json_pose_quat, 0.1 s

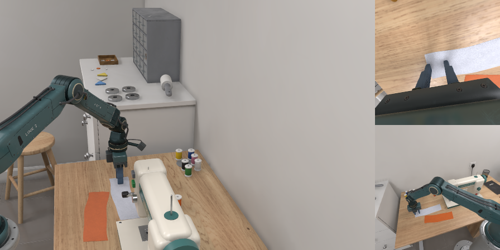R 595 57 13, 0 0 -100, -71 -70 0, 32. Camera -417 -744 784, 81 42 -40, 47 -88 3
{"arm": {"position": [0.595, 0.057, 0.013], "rotation": [0.000, -0.922, 0.386, -0.002], "gripper": 0.032}}

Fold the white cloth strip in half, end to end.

{"arm": {"position": [0.595, 0.057, 0.010], "rotation": [0.001, -0.922, 0.386, 0.003], "gripper": 0.029}}
